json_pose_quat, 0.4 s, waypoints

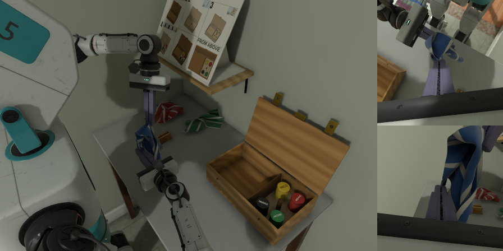R 338 112 163, 0 100 -9, 100 0 -1, 2. L 402 116 271, -27 -21 -94, -61 79 0, 2. Base. Camera 143 -538 818, 41 65 -64, 82 -58 -5
{"right": {"position": [0.338, 0.112, 0.163], "rotation": [0.478, -0.523, -0.523, -0.474], "gripper": 0.002}, "left": {"position": [0.402, 0.116, 0.271], "rotation": [0.165, 0.317, -0.932, 0.057], "gripper": 0.002}, "base": [0.000, 0.000, 0.000]}

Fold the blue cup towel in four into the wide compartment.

{"right": {"position": [0.345, 0.079, 0.178], "rotation": [0.442, -0.553, -0.552, -0.440], "gripper": 0.000}, "left": {"position": [0.400, 0.119, 0.271], "rotation": [0.159, 0.397, -0.901, 0.071], "gripper": 0.000}}
